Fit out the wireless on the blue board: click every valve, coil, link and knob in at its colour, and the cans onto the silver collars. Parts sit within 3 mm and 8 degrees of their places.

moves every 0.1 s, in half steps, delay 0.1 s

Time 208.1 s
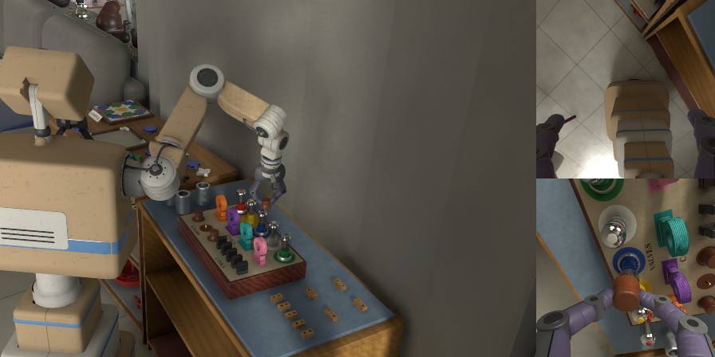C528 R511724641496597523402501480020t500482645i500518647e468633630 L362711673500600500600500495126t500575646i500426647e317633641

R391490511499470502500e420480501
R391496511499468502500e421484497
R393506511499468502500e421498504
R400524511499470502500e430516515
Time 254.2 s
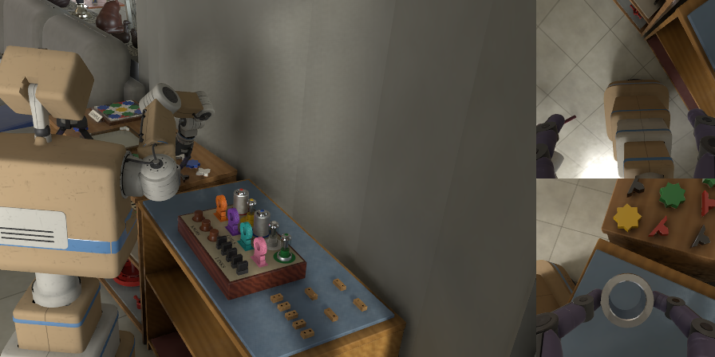C528 R435732707471592526567500574044t500471645i500531646e433649643 L361711673500600500600500495126t500575646i500426647e317633641

R552424443500526500500e488432465
R565448431500526500500e503436465
R573470423498524499500e512448470
R577484418498524499500e516462476
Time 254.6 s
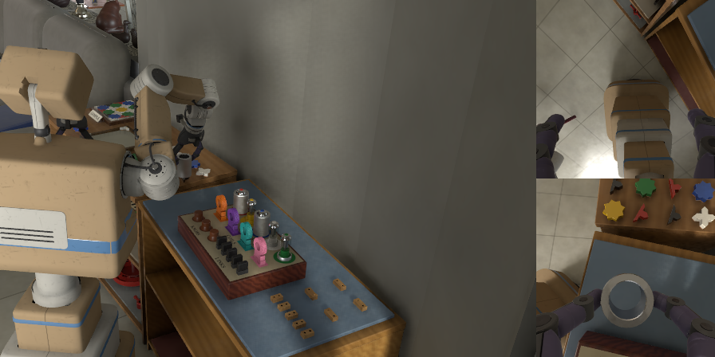C528 R447721696476592532579499562044t500471645i500531646e430638636 L362711673500600500600500495126t500575646i500426647e317633641

R579492419498526499500e521468480
R579494420496526499500e526472483
R579492419496526499500
R579492419498526499500
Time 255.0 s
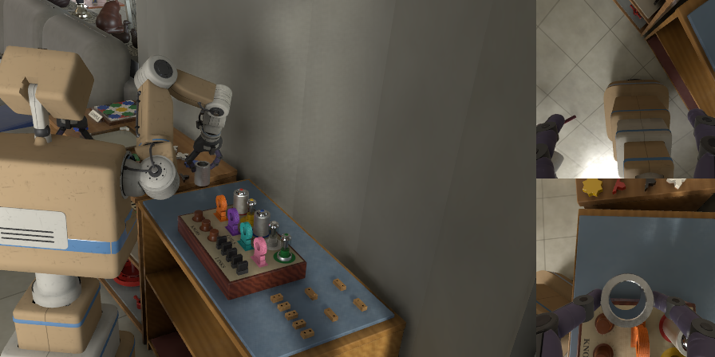C528 R466719676483592536590500543044t500471645i500531646e436628630 L362711673500600500600500495126t500575646i500426647e317633641

R579492419498524499500
R579492419498526499500
R579492419498526499500
R579492419498526499500
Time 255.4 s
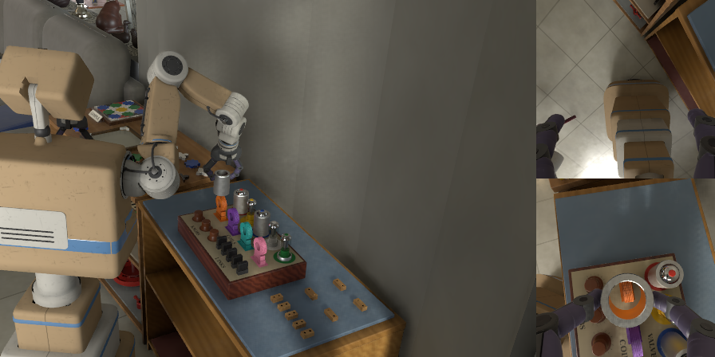C528 R481718661489592538596500527044t500471645i500531646e442624627 L362711673500600500600500495126t500575646i500426647e317633641

R579492419499526497500
R577492418497526497500
R577490418498526499500
R579490419498526499500
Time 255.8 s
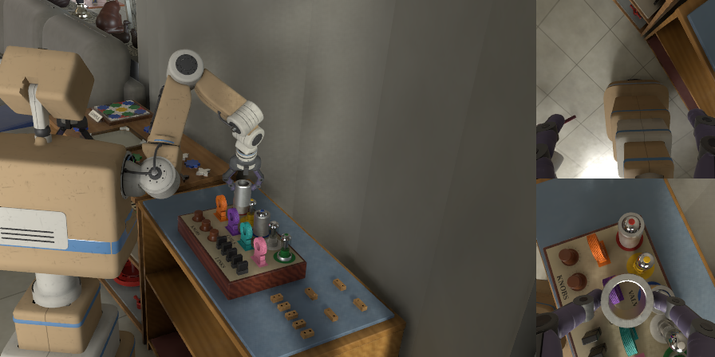C528 R498717644497592539600500508044t500471645i500531646e454621623 L362711673500600500600500495126t500575646i500426647e317633641

R579492419498526499500
R577494420498526499500
R574496421498526499500
R573500425499524497500
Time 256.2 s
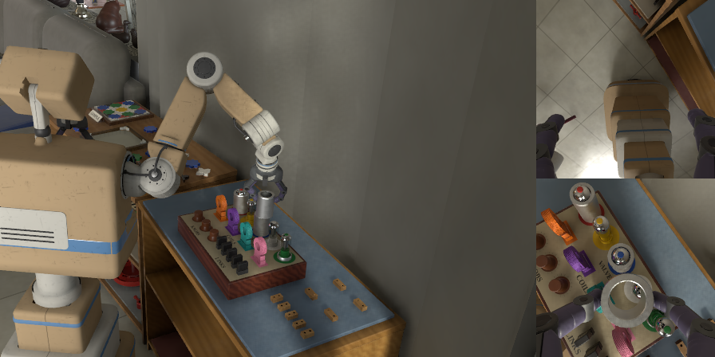C528 R517716624505592538599501486044t500471645i500531646e472620613 L362711673500600500600500495126t500575646i500426647e317633641

R566504433499522497500e554506463
R548512448498518499500
R531516464500514500500
R514510482
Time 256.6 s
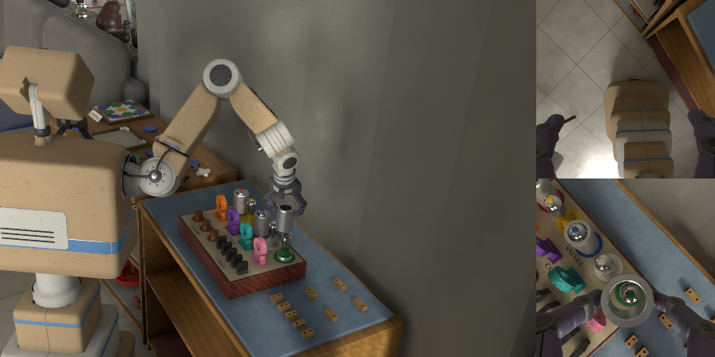C528 R529719613510592537596501473044t500471645i500531646e482622606 L362711673500600500600500495126t500575646i500426647e317633641

hold
R498496499499500497500
hold
R496498499
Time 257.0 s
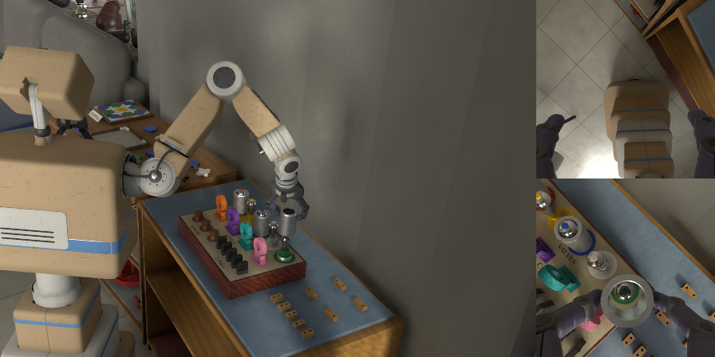C528 R529719612511592537596500472044t500471645i500531646e483622606 L362711674500600500600500495126t500575646i500426647e317633641

R496510499
R496526499
R498550499
R498564499
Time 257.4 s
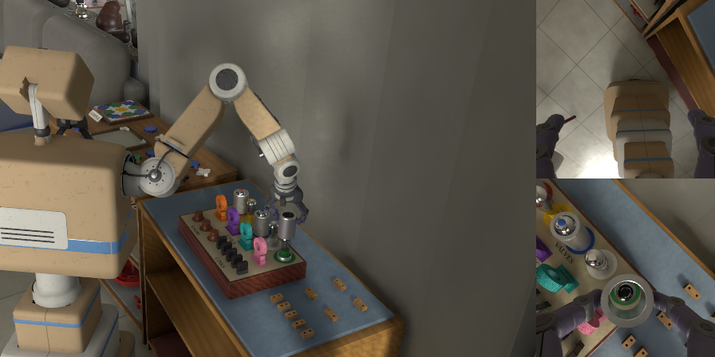C528 R529724613511592536596500472044t500471645i500531646e484624607 L362711673500600500600500495126t500575646i500426647e317633641

R496564499
R497552497
R497540497
R497530497
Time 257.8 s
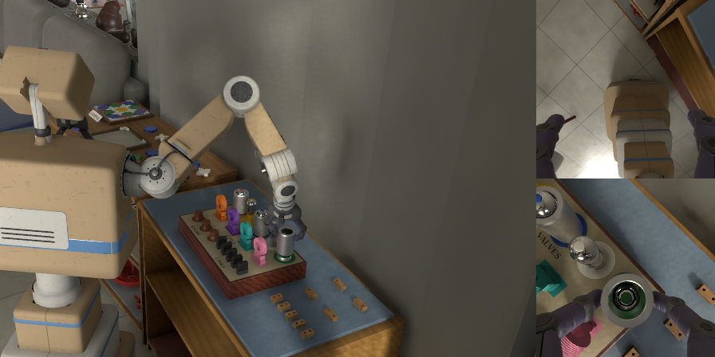C528 R529738613511593536596500472044t500471645i500531646e492632609 L362711673500600500600500495126t500575646i500426647e317633641

R498524499
R498522499e513514498
R498520499
R498524499 L499498497
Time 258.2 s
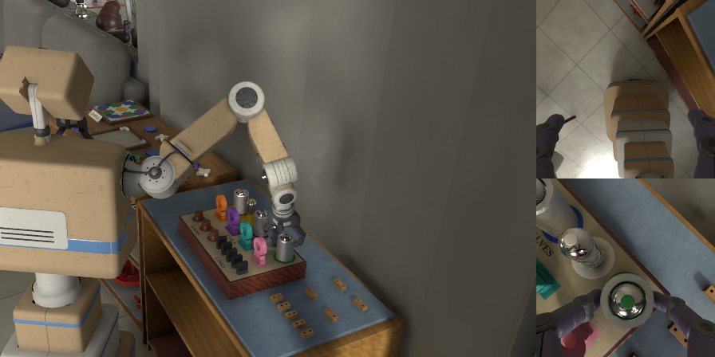C528 R529743613511592537596499472043t500471645i500531646e496636608 L361711673500600500600500495126t500575646i500426647e317633641

R501524498
hold
hold
hold
R499500497t500523492i500465487
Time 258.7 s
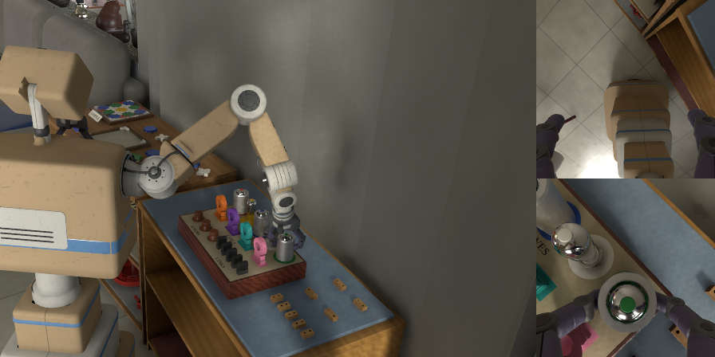C528 R529745613511592537596499472042t500471645i500530645e497637608 L361711673500600500600500495126t500575646i500426647e317633641

R497496497t500508498i500487497
R497496497t500499500i500501500
R497494497t500497500i500503500
R496488499493500502500t500496500i500504500
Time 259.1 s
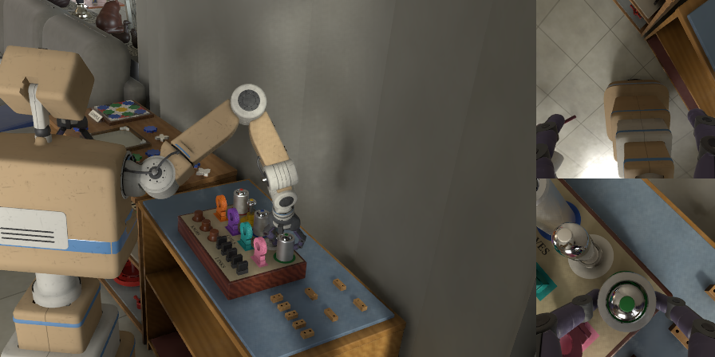C528 R529745613511592536596500472046t500469645i500532646e496637608 L362711673500600500600500495126t500575646i500426647e317633641

R498480499484500503500t500492501i500507501
R499474502477500505500
R499472502475500506500i500503501
R499472502474500508500t500499500i500501500
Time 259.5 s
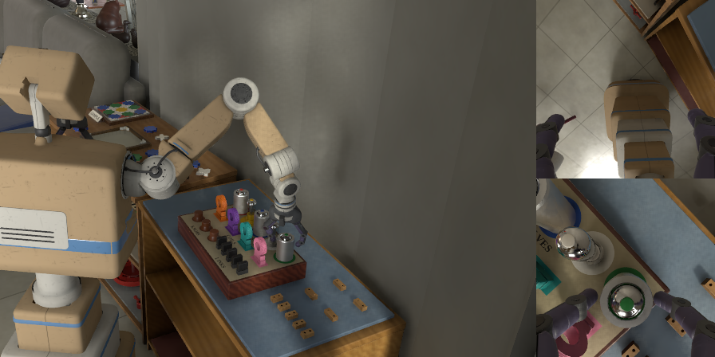C528 R529741613508597524596499472060t500462646i500538647e491635614 L362711674500600500600500495126t500575646i500426647e317633641

R499472502474500508500
R501472503472500508500
R500474500475500506500
R498482499484500503500
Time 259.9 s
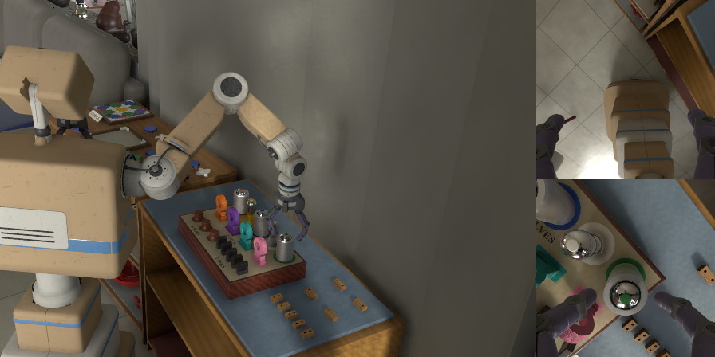C528 R530735613501600502596500472061t500461646i500538647e483634622 L362711673500600500600500495126t500575646i500426647e317633641

hold
R499496497
hold
hold
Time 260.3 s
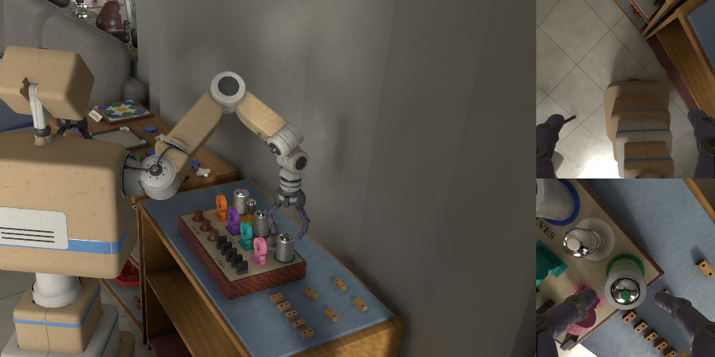C528 R530734613501600500596499472061t500461646i500538647e482634623 L362711673500600500600500495126t500575646i500426647e317633641

hold
R497496501
hold
R496498499
hold
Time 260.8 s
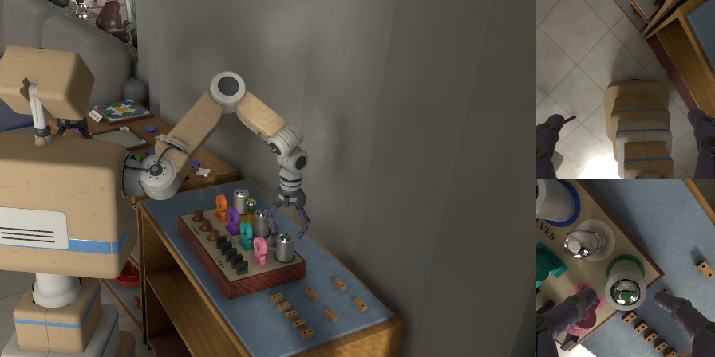C528 R530734613501600500596499472061t500461646i500539647e482634623 L362711673500600500600500495126t500575646i500426647e317633641

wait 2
Rt500512500i500488500
hold
Rt500512500i500488500
Rt500503499i500495499
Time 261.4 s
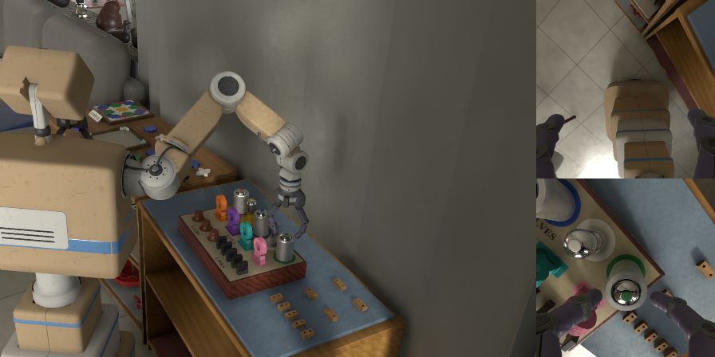C528 R529735613501600500596499472041t500471646i500529647e482634623 L362711673500600500600500495126t500575646i500426647e317633641

Rt500513496i500481494
Rt500503500i500495499
Rt500513496i500482494
Rt500496502i500505503
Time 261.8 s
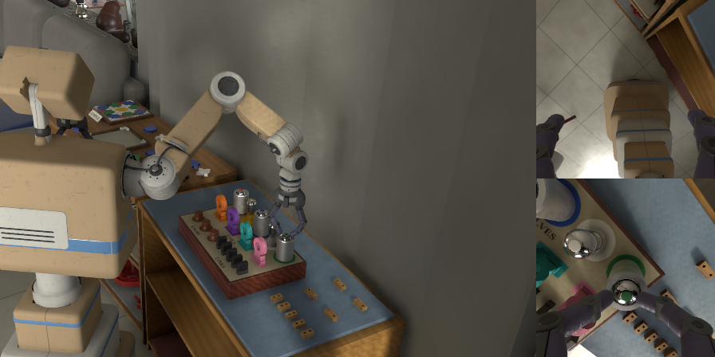C528 R529735613501600500596499472020t500480644i500517644e482634623 L362711673500600500600500495126t500575646i500426647e317633641

Rt500496502
Ri500510504
hold
Ri500502500
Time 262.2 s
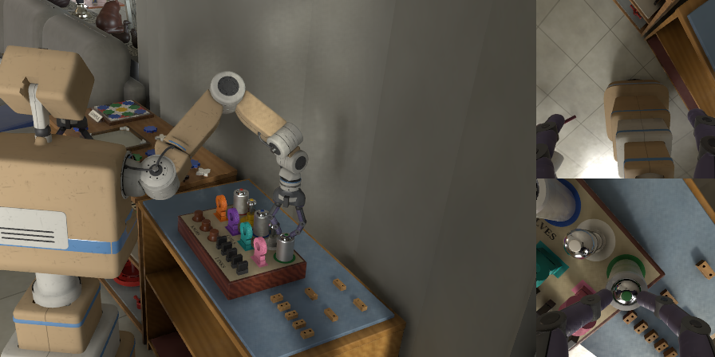C528 R529734613501600500596499472026t500478646i500521646e482634623 L362711673500600500600500495126t500575646i500426647e317633641

hold
R499498497i500499500
R499500497
R499506497
R498514499
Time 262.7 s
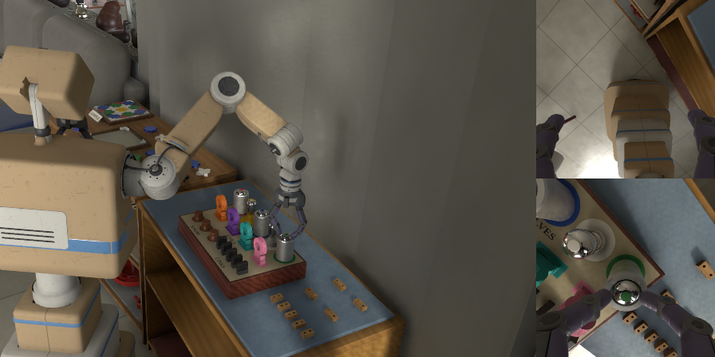C528 R530735613501600500596499472028t500477646i500522647e482635623 L362711673500600500600500495126t500575646i500426647e317633641

R496520499
R496526499i500501501e515514499
R496530499t500501500
Rt500505499i500494500
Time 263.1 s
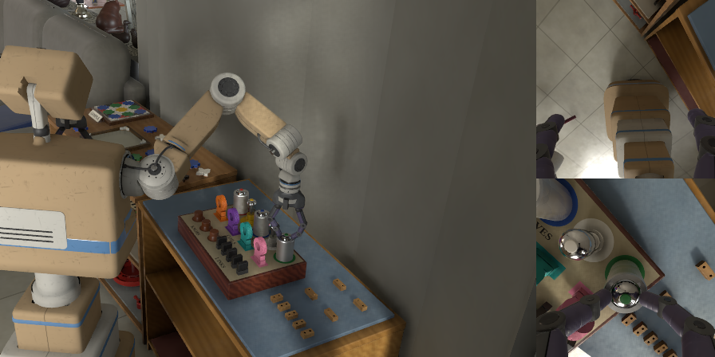C528 R530736613502600500596498472028t500477645i500522645e483636623 L361711673500600500600500495126t500575646i500426647e317633641

Rt500510497i500485497
R499528497501502504500t500517494i500475492
Rt500521492i500469488
Rt500518494i500474490
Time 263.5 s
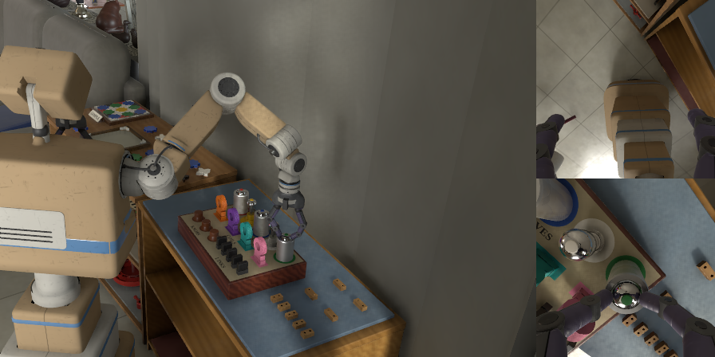C528 R529737614501600500596499472024t500480644i500520644e483636623 L361711673500600500600500495126t500575646i500426647e317633641

R501516496t500514496i500480494
R501500496500500500500t500509498i500486497
R501482498t500505500i500493500
R499464497t500504500i500497501
